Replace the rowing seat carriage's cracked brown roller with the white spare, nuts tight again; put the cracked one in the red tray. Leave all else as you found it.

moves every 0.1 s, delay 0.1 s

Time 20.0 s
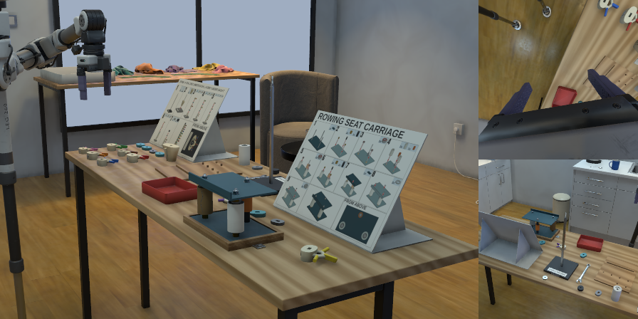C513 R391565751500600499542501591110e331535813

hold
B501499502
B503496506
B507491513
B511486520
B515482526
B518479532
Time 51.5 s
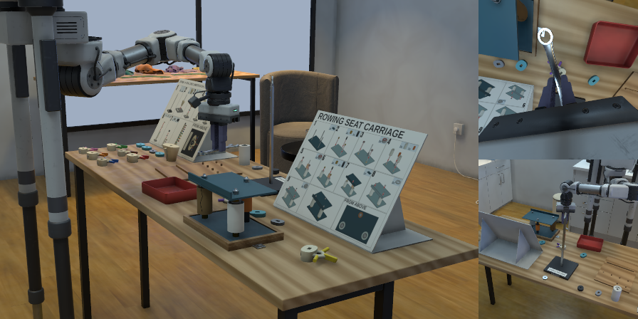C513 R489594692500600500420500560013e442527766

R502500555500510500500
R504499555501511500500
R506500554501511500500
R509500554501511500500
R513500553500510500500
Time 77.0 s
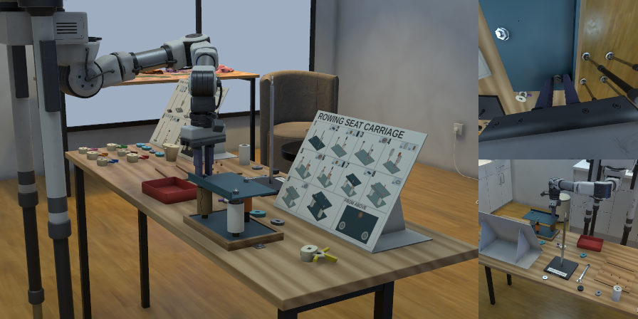C513 R480602649500600500418500443020e470528737

R500500500500562500500
R500500499500562501500
R500500500500561501500
R500500500500561500500
R500500500500562500500
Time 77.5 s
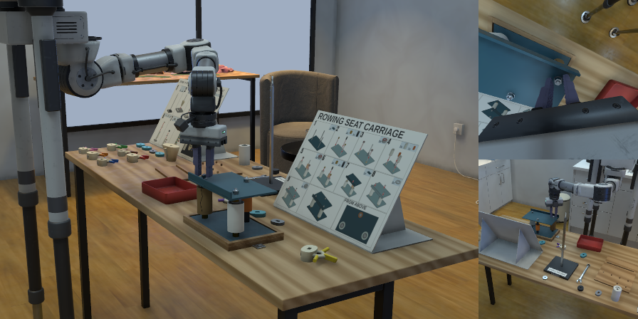C513 R480602649500600500413500549020e470532737

R500500500500562500500
R501500500500562500500e500507502
R500500500500562500500
R500500500500562501500
R500500500500562500500
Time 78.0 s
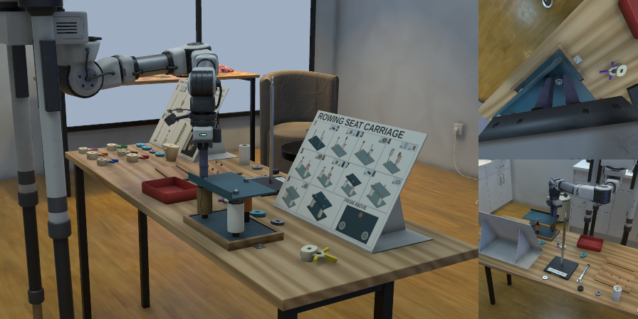C513 R480602649500600500518500598020e470535738

R500500500500560500500
R500500500500553500500
R500500500501543500489e501505500
R500500500500525500500
R500500500500509500500
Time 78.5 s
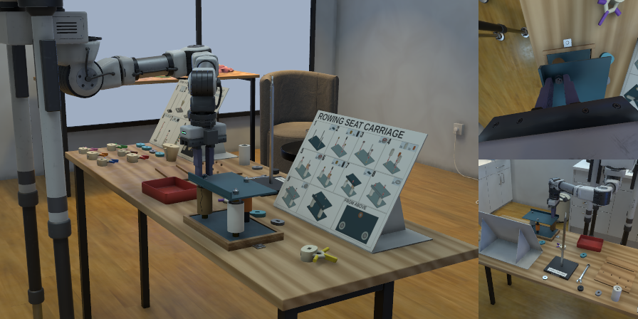C513 R480602649500600500584500554020e470536738

hold
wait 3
R499500499500500500496
hold
hold
R499500499500475501500
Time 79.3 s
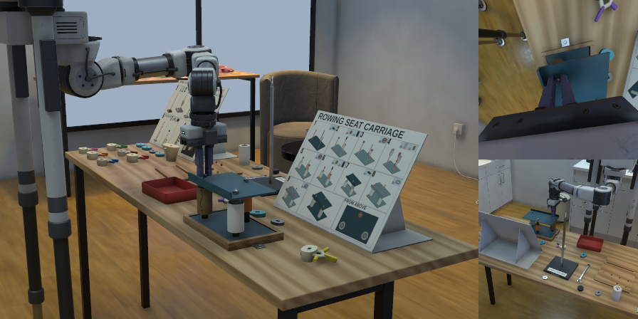C513 R481602649501600500586499552012e470537738

R499500499499450500500
R499500499499438500500
R499500499499437500500
R499500499500437500500
R499500499500438500500
